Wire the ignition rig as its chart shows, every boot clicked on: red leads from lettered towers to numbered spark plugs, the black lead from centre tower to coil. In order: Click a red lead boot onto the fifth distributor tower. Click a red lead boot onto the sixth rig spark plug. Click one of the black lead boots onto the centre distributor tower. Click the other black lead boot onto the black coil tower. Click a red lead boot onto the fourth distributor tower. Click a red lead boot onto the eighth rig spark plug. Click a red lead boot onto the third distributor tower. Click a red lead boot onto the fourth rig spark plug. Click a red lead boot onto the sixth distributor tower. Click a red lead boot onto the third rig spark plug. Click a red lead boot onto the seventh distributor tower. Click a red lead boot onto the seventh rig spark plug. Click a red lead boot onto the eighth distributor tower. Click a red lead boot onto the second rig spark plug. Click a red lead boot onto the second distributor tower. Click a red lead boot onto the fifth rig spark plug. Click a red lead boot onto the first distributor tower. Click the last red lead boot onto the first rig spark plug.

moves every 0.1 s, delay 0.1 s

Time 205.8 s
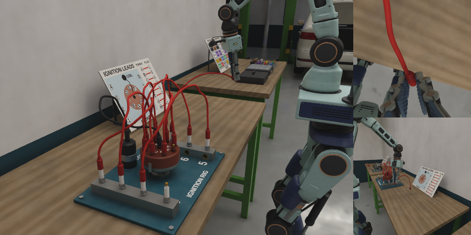C521 R567572563522598505484499599015e614451528

R480509437499510498500
R481507437499510500500
R483505436499510502500
R484502435499510504500
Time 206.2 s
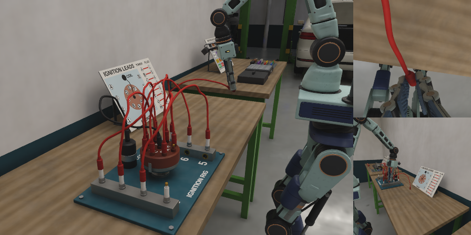C521 R559576536525597501499499600015e608452523

R486500436499510505500
R487498436499510508500
R488496436500510510500
R489494436501510512500
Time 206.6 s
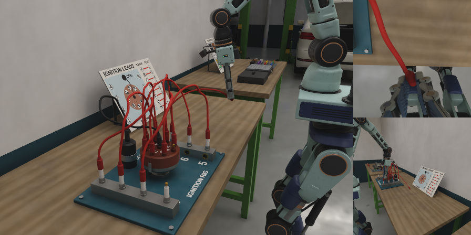C521 R552577508518598498514499599015e608452516

R488492436502509514500
R486491437504509517500
R483491439505510518500
R477492440506510520500
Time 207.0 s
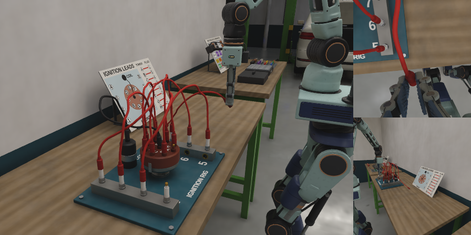C521 R547574481498600502528499596015e612450508

R470496444507510521500
R461500449508509523500
R454504455508509523500
R448509464509508521500
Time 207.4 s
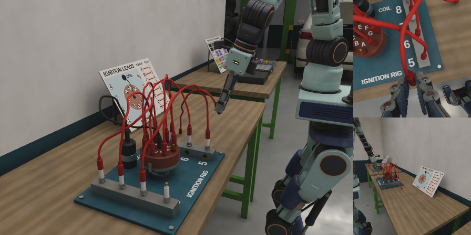C521 R534572457469594516542499591015e608454494

R443514471510507520500
R445519478509506518500
R452523484508505516500
R467525491506502511500
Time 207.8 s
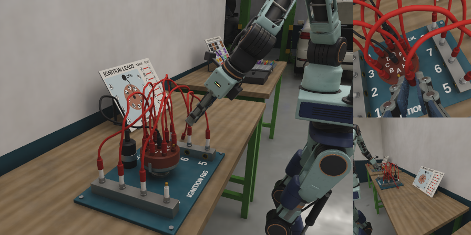C521 R514576444450581531551499586015e596469471

R482526497503501506500
R493518501501500503500
R498511503
R499506502
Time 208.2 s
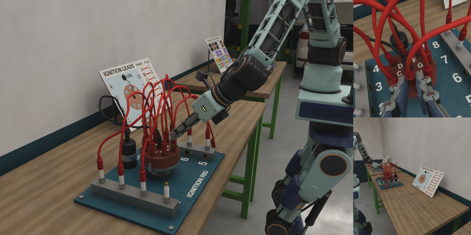C521 R502587440441571538554500584015e591481461

hold
hold
hold
R501505501
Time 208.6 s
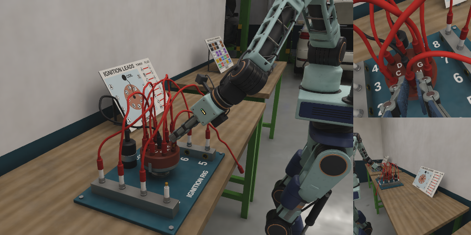C521 R501589440440571538554500584015e591482460

R501510501
R500512500
R500512500
R501512500
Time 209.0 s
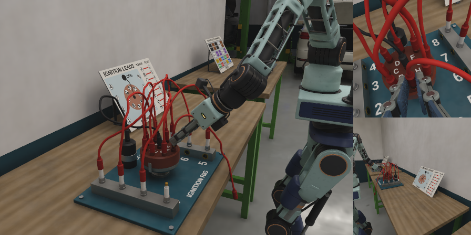C521 R501592440440570538554500584015e590484459

R501513500
R501512500
R500512501
R500511501
